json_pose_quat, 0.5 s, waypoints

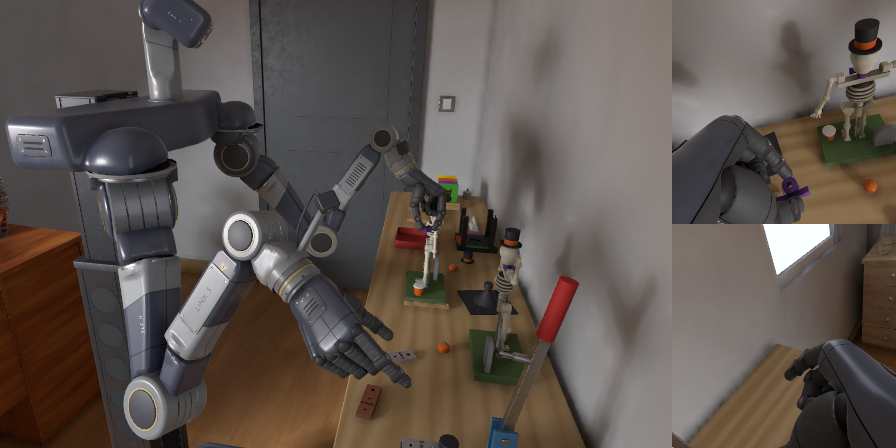R 497 -347 296, 74 22 -64, 28 -96 0, 52, tips 15 1 124, 15 92 125, 6 43 74, -10 41 66, -21 39 60. L 550 227 262, 4 -34 -94, -97 -22 4, 9, tips 15 -28 124, 16 -61 125, 6 -44 72, -10 -40 64, -22 -39 57. Base. Camera 508 -833 648, -16 92 -35, 98 18 1
{"right": {"position": [0.497, -0.347, 0.296], "rotation": [0.062, -0.896, -0.129, -0.419], "gripper": 0.052, "thumb": [0.015, 0.001, 0.124], "index": [0.015, 0.092, 0.125], "middle": [0.006, 0.043, 0.074], "ring": [-0.010, 0.041, 0.066], "little": [-0.021, 0.039, 0.060]}, "left": {"position": [0.550, 0.227, 0.262], "rotation": [0.125, 0.771, -0.612, 0.122], "gripper": 0.009, "thumb": [0.015, -0.028, 0.124], "index": [0.016, -0.061, 0.125], "middle": [0.006, -0.044, 0.072], "ring": [-0.010, -0.040, 0.064], "little": [-0.022, -0.039, 0.057]}, "base": [0.000, 0.000, 0.000]}

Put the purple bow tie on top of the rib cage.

{"right": {"position": [0.497, -0.347, 0.297], "middle": [0.006, 0.043, 0.073], "ring": [-0.010, 0.041, 0.065]}, "left": {"position": [0.570, 0.391, 0.312], "rotation": [0.142, 0.717, -0.674, 0.108], "gripper": 0.006, "thumb": [0.015, -0.031, 0.124], "index": [0.016, -0.060, 0.125], "middle": [0.006, -0.043, 0.072], "little": [-0.021, -0.039, 0.057]}}
